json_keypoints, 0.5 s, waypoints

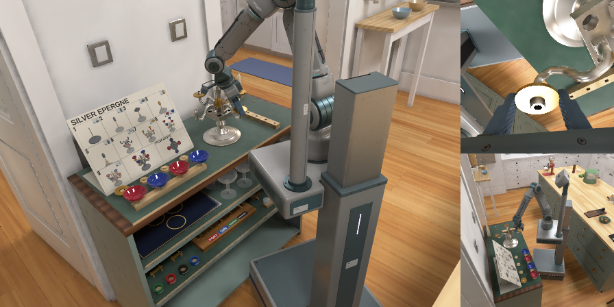R 355 172 190, -1 -37 -93, 100 -9 2, 53. Base. Camera -857 610 839, 79 -25 -55, -34 -94 -7
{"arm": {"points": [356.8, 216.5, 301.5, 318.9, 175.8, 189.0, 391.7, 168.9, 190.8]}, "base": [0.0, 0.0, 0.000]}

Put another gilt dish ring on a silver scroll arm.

{"arm": {"points": [357.3, 215.7, 298.6, 324.4, 174.6, 186.3, 387.2, 168.6, 187.8]}}
